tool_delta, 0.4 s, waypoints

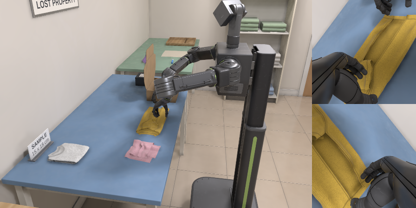R 17 751 1633, 17 99 -1, -98 17 -5, 41, tips 13 13 104, 17 66 105, 3 67 105, -10 67 102, -23 68 92. L 28 744 1431, 14 99 -7, 85 -15 -50, 41, tips 13 -12 104, 17 -66 105, 3 -66 105, -11 -67 102, -23 -69 91. Base. Camera 821, 0 42 91, 100 1 0

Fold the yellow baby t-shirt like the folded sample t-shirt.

R497476497485494445501t500499500i500499500m500500500r500500500l500500500 L529432480514495547501t500500500i500500500m500500500r500500500l500500500 B500500500
